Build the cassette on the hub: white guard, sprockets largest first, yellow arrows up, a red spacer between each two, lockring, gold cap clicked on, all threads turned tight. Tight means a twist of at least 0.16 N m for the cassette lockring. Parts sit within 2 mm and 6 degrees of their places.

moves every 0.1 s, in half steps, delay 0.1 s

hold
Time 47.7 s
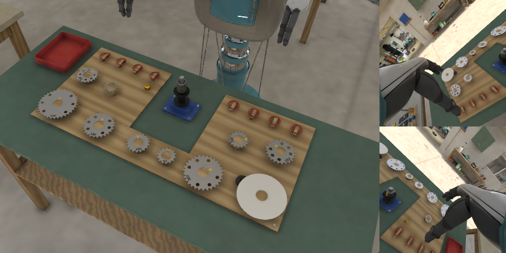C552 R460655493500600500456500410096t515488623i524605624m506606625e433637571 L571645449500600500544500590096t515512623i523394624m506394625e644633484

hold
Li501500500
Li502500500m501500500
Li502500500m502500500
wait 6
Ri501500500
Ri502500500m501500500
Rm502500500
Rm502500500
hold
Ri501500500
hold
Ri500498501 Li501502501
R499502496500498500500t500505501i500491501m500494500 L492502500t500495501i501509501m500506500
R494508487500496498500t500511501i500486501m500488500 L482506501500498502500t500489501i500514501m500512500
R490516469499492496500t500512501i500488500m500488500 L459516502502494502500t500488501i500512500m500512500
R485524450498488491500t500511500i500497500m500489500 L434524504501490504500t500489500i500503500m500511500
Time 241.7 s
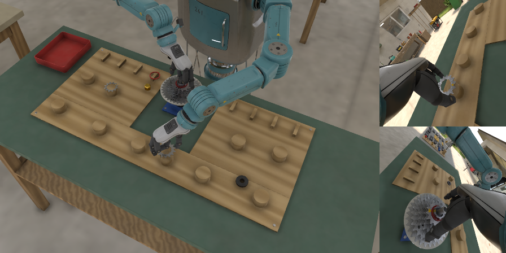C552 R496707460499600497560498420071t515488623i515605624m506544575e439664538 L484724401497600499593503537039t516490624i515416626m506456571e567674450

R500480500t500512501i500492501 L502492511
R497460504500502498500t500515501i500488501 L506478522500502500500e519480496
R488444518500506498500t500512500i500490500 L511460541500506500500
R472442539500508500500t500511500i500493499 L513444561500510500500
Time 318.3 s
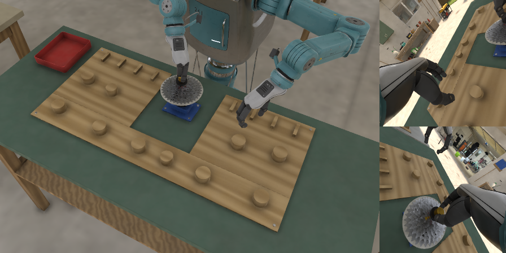C552 R496701460500600498513498401008t514531624i515563625m507545563e445642539 L548694409500600500585500552050t515486624i524421625m506421626e624661464

R500518500
hold
hold
R500506500
R500498502
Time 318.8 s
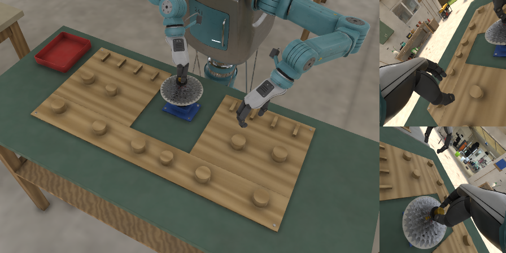C552 R496702460500600498513498401008t514531624i515563625m507545563e445642539 L548694409500600500585500552050t515486624i524421625m506421626e624661464

R500496502
hold
hold
R500500500t502511497i502489497
R500502500t500499500i500499500
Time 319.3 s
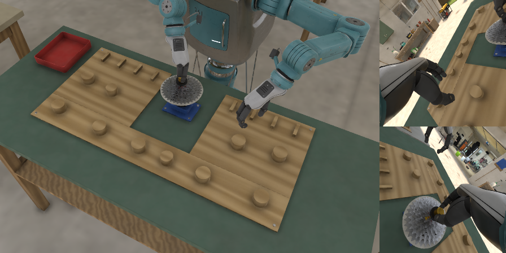C552 R496702460500600499513499401009t515531624i515563625m507545563e445642539 L548694409500600500585500552050t515486624i524421625m506421626e624661464

Ri500501500
Rt500499500i500501500
Rt500498500i500502500
R500498500t500501500i500499500
R500484500t500494500i500505500m500500501
R500466500t500489500i500511500m500499505e505480507
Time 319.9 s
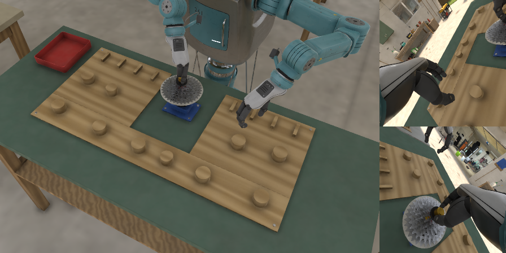C552 R497700460500600499513499401013t514528624i515567625m507545563e445642539 L548694409500600500585500552050t515486624i524421625m506421626e624661464

R500444502t501487500i500513500m500498507e508470510 Le499492504
R499426508m500499507
R489430526m500500506
R480446549i500501500
